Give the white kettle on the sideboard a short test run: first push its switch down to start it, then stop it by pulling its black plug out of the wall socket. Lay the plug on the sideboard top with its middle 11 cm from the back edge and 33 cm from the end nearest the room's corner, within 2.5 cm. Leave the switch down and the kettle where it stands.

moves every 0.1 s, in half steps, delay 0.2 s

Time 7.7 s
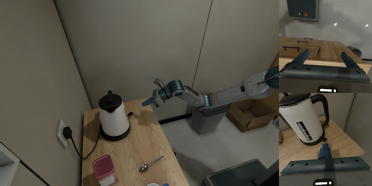C539 R495647404422562512516502599000e600672425 L607640214500600500525500403110e673523204

hold
hold
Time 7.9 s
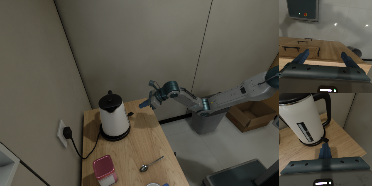C539 R493647402425564513517500598000e597672421 L607640214500600500526500403110e673523204

hold
hold
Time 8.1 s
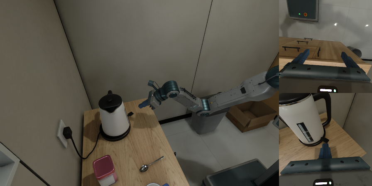C539 R493647403425564513518500598000e597672420 L608639214500600500526500403110e674523204

hold
hold
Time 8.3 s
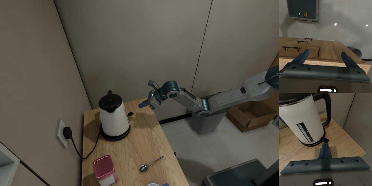C539 R493647403425564513518500598000e597672420 L608640214500600500526500403110e674523204

R505496504
hold
R504496502
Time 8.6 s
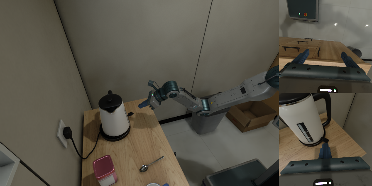C539 R493647403425564513518500598000e597672421 L608640214500600500526500403110e674523204

hold
hold
